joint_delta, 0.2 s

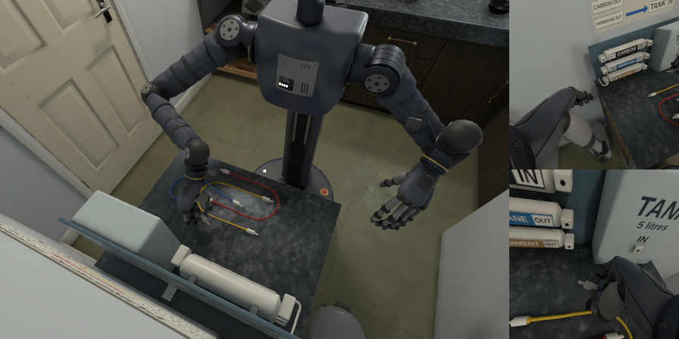R joints 55 45 -71 112 33 -72 101, 552 -129 65, 8 41 -91, 90 -41 -11, 2, tips 18 34 106, 18 57 108, 6 44 63, -9 41 57, -21 41 52. L joints -6 47 40 137 77 -92 29, 381 329 232, 8 -41 -91, -100 0 -9, 96, tips 15 12 123, 21 -106 124, 4 -106 125, -13 -107 122, -28 -104 102. Torso joints 719. Base. Camera 789 190 855, -49 -26 -83, -41 91 -4

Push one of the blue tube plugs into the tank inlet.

R502503522518516402605498t504525483i506476481m500500500r499500500l500501499 L501501500500501499501500 T499
